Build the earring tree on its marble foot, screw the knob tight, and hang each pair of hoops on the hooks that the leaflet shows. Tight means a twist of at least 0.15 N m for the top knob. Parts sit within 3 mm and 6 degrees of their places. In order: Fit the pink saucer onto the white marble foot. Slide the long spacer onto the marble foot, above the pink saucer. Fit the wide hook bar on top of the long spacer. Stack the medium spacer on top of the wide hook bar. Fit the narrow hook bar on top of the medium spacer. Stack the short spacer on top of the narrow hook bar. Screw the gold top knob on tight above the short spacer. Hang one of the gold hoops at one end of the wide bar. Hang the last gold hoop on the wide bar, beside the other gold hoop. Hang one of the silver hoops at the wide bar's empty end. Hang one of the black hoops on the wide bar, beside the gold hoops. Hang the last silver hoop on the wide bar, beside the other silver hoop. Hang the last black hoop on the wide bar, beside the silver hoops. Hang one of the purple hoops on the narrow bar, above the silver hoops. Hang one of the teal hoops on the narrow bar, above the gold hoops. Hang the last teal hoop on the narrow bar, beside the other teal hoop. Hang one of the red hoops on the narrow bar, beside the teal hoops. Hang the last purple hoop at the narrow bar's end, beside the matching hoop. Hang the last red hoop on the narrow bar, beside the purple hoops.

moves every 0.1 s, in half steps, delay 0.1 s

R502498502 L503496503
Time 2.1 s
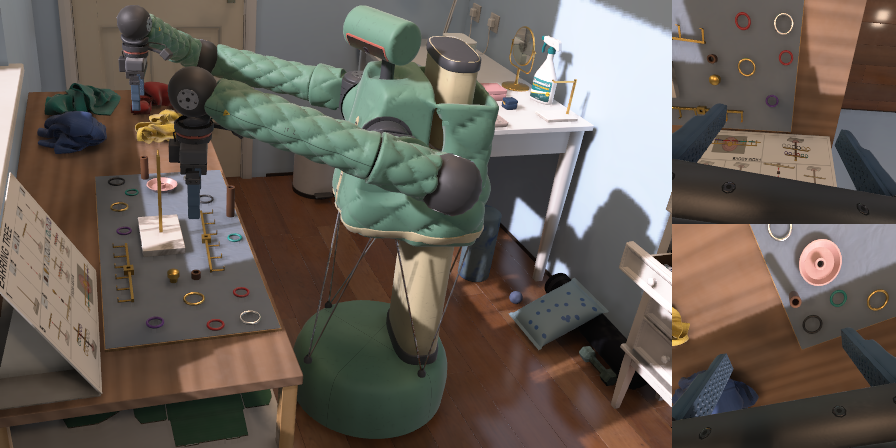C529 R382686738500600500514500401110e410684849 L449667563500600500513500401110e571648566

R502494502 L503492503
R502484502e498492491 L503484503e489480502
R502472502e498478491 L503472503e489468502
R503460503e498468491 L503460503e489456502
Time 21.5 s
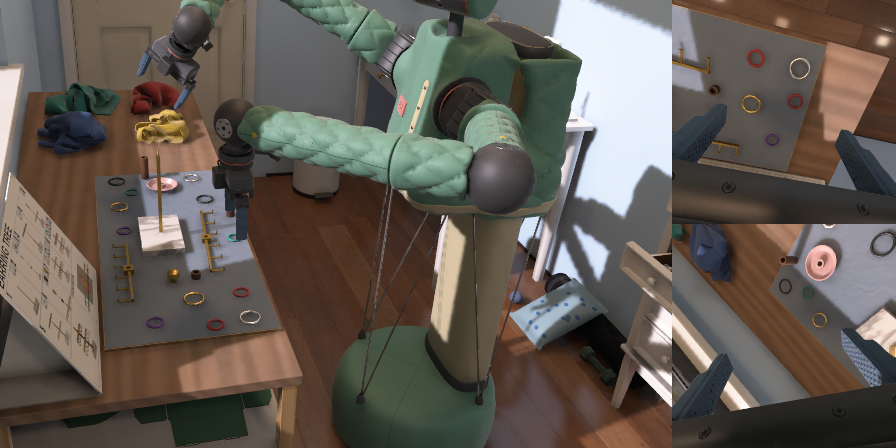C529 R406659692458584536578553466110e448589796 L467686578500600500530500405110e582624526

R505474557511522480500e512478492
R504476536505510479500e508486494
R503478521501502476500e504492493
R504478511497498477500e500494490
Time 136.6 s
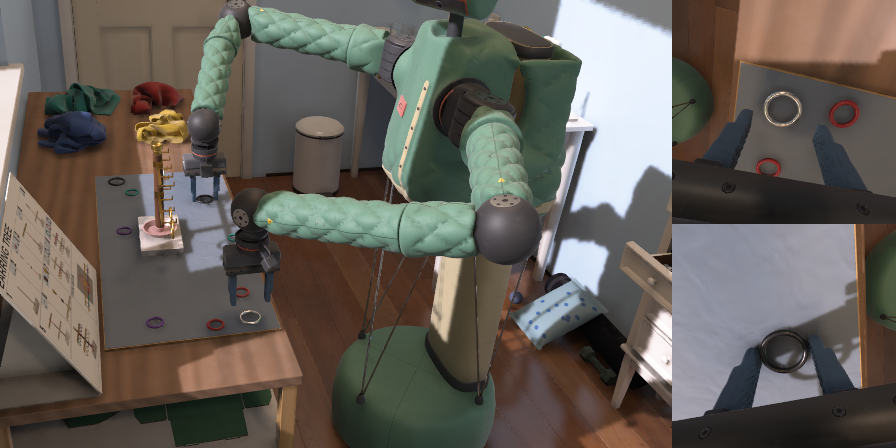C529 R432741706500600500596500529047e442645825 L476730573500600500404500471062e588646522

R502498502500500500490
R502494502500500500490
R502476500500500502500
R500456498497500505500
R499452487494500517500
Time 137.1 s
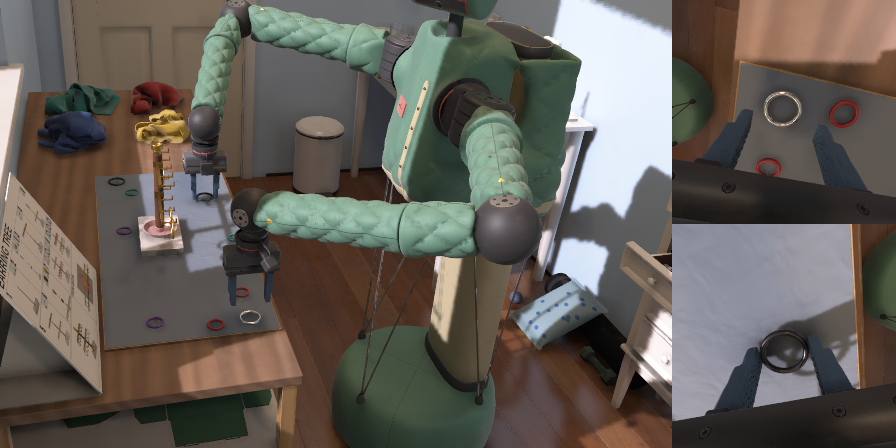C529 R432738706499600500596501529047e442644825 L476730573500600500404500471062e588646522

R496456474491500529500
R497468460490500535500e489482469
R498480454490500535500
R499482451490500537500
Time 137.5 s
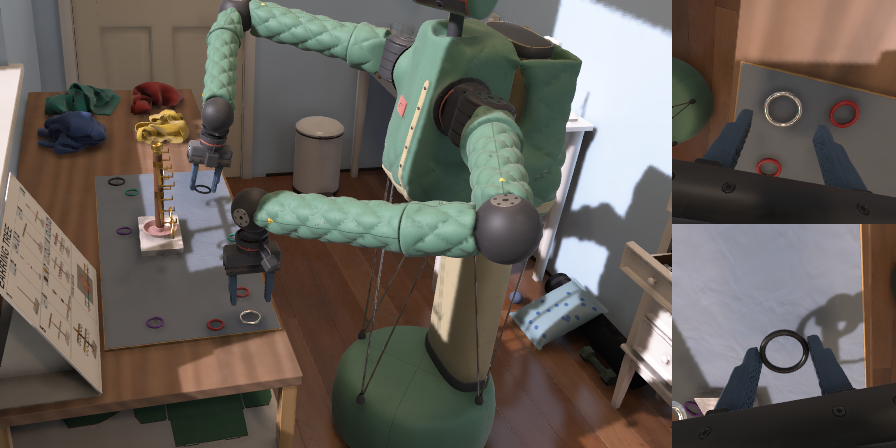C529 R431731699479598494593522528047e442640824 L476729573500600500404500471062e588646522

R499484451488502536500
R499482451488500536500
R501482453490500537500
R501482453490500537500e481506440
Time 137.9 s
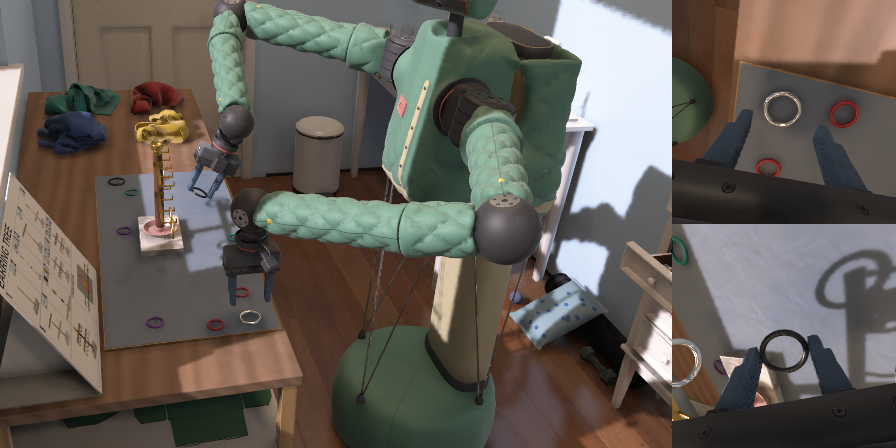C529 R430727688454588487584548525047e438639815 L476730573500600500404500471062e588646522

R501482453488500536500
R501480451488500536500
R501480453490500537500
R501478451490502537500e484514427
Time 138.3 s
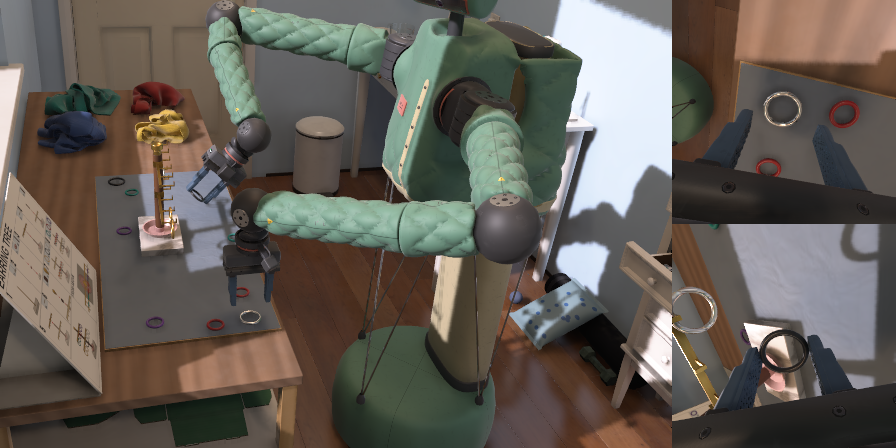C529 R430724679436574481571567521047e435641804 L476730573500600500404500471062e588645522

R501478453490502537500e487516423
R502478453490500537500e488514426
R502478453490500537500
R504478454490500537500
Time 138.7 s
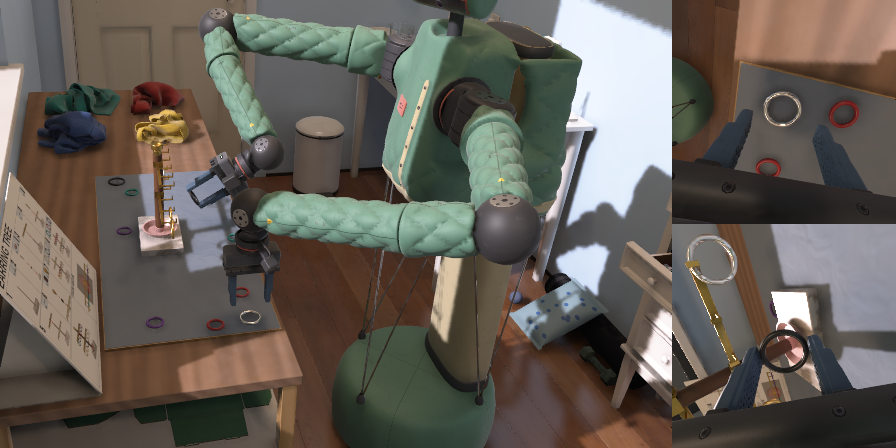C529 R430720667417550476548587514047e432643789 L476730573500600500404500471062e588646522

R504478454490500537500
R504476454490500537500e498516421
R504476454490500537500e501512416
R498476454490500537500e501508424
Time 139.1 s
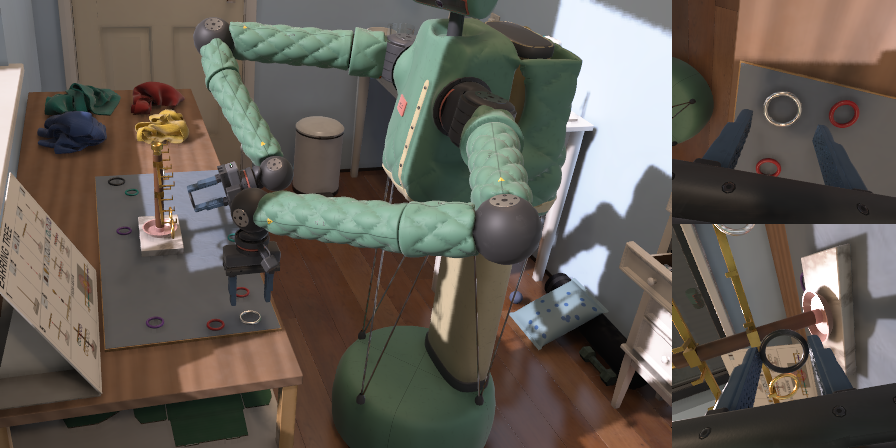C529 R431716656407524474523597507047e431646774 L476730573500600500404500471062e588645522

R489478460490502535500e504508431 Le487506501
R478486470492502525500e503506451
R473492484494500515500
R479492493
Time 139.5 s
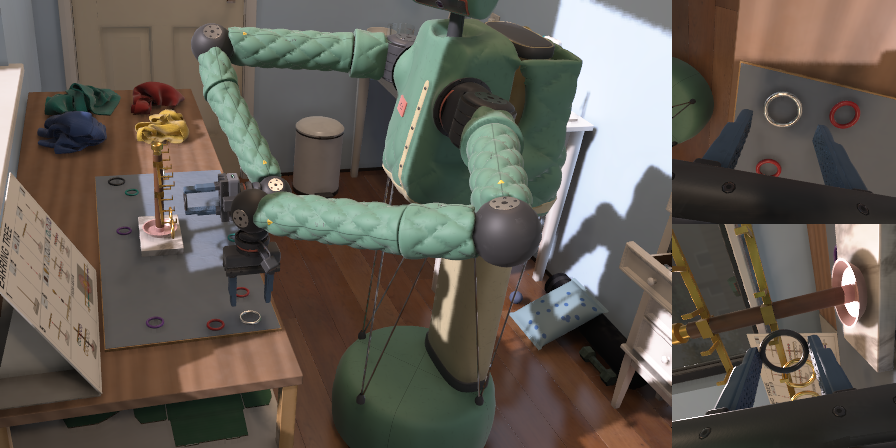C529 R427712648404502474502600501047e432647760 L476730573500600500404500471062e588646522

hold
hold
hold
hold
